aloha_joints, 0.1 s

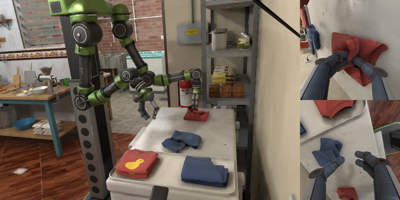R joints 5 -19 141 -7 -75 -171, 404 -266 152, 14 -2 -99, -95 26 -14, 25, tips 0 -22 145, 12 20 147, -12 20 146. L joints 5 17 83 4 -99 -97, 570 160 44, -1 -69 -72, 5 72 -69, 9, tips 0 14 144, 12 -12 146, -12 -12 146. Torso joints 687. Base. Camera 790 -1316 598, -32 90 -30, 95 31 -9
[0.089, 0.297, 1.450, 0.072, -1.726, -1.697, 0.07, 0.000, 0.014, 0.144, 0.012, -0.012, 0.146, -0.012, -0.012, 0.146, 0.095, -0.328, 2.465, -0.122, -1.304, -2.981, 0.19, 0.000, -0.022, 0.145, 0.012, 0.020, 0.147, -0.012, 0.020, 0.146, 0.687, 0.000, 0.000, 0.000]

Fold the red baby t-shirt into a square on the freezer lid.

[0.086, 0.296, 1.461, 0.073, -1.735, -1.693, 0.24, 0.000, 0.024, 0.145, 0.012, -0.023, 0.146, -0.012, -0.023, 0.146, 0.095, -0.328, 2.465, -0.122, -1.304, -2.981, 0.19, 0.000, -0.021, 0.145, 0.012, 0.020, 0.146, -0.012, 0.021, 0.147, 0.687, 0.000, 0.000, 0.000]
